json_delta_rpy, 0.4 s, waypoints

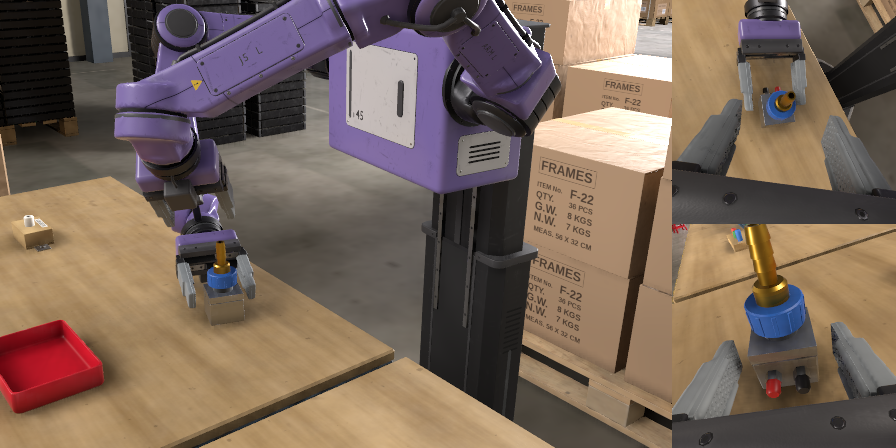R 450 60 33, 19 95 -26, 98 -20 0, 78. L 495 112 187, -40 -51 -76, -86 49 13, 70. Base. Camera 823 985 520, -49 -79 -36, -85 53 0

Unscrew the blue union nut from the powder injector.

{"right": {"position": {"x": -0.1, "y": 0.8, "z": -1.2}, "rotation": {"roll": 0.0, "pitch": 0.1, "yaw": -0.4}, "grip": 0.42}, "left": {"position": {"x": -21.3, "y": -15.9, "z": -20.4}, "rotation": {"roll": 15.1, "pitch": -11.7, "yaw": -26.7}}}
